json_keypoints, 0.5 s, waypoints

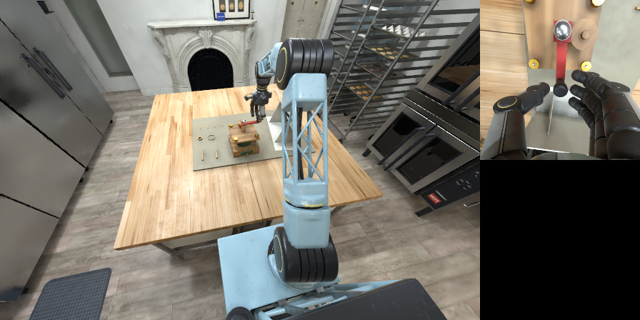R 845 -126 1173, 0 1 -100, 100 1 0, 38, tips 0 -32 176, 30 29 178, 0 30 178, -30 30 178. Base. Camera 15 186 1792, 62 -14 -77, -22 -98 0
{"arm": {"points": [845.2, -127.0, 1293.4, 816.3, -126.7, 1173.4, 874.4, -125.8, 1173.5], "thumb": [0.0, -31.7, 176.1], "index": [30.3, 29.3, 177.8], "middle": [0.0, 29.7, 177.9], "ring": [-30.3, 29.5, 178.4]}, "base": [0.0, 0.0, 0.000]}

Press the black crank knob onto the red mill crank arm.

{"arm": {"points": [835.2, -125.6, 1366.5, 790.3, -125.6, 1246.5, 880.4, -124.3, 1246.6], "thumb": [0.0, -49.2, 175.2], "index": [30.3, 46.6, 177.9], "middle": [0.0, 46.8, 178.0], "ring": [-30.3, 46.5, 177.5]}}
